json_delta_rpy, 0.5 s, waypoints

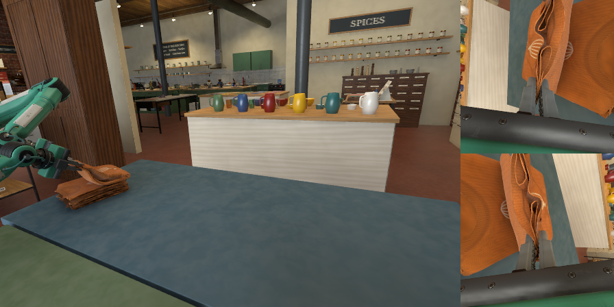R 643 -80 155, 42 75 -52, 42 35 84, 6. L 560 16 155, 81 26 -52, -42 -36 -83, 6. Base. Camera 1107 -1039 459, 12 94 -30, 99 -15 -5

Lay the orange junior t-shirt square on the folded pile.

{"right": {"position": {"x": -21.3, "y": -16.1, "z": -34.2}, "rotation": {"roll": 3.2, "pitch": -4.5, "yaw": -0.2}, "grip": 0.04}, "left": {"position": {"x": -19.7, "y": -15.9, "z": -35.0}, "rotation": {"roll": 3.6, "pitch": -4.3, "yaw": 0.3}, "grip": 0.04}}
